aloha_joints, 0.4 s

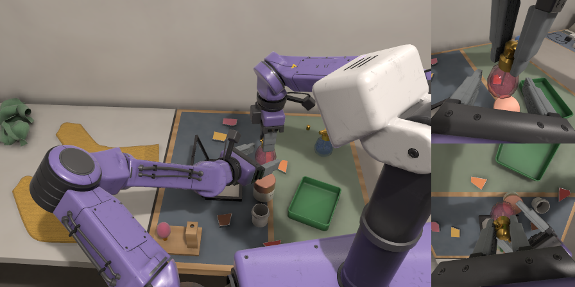R joints 137 -4 39 75 132 82 111, 531 -1 175, 0 0 -100, -100 4 0, 27. L joints 123 39 40 122 -46 23 141, 524 9 131, 54 -77 -33, -82 -57 0, 75. Torso joints 664. Base. Camera -184 234 876, 72 -10 -69, -16 -99 -1
[2.151, 0.685, 0.698, 2.125, -0.810, 0.396, 2.458, 0.80, 2.397, -0.064, 0.689, 1.317, 2.295, 1.432, 1.940, 0.28, 0.664, 0.000, 0.000, 0.000]

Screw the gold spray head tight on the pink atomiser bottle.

[2.372, 1.034, 0.574, 2.262, -0.798, 0.064, 2.482, 0.80, 2.396, -0.060, 0.689, 1.317, 2.294, 1.434, 1.930, 0.00, 0.664, 0.000, 0.000, 0.000]
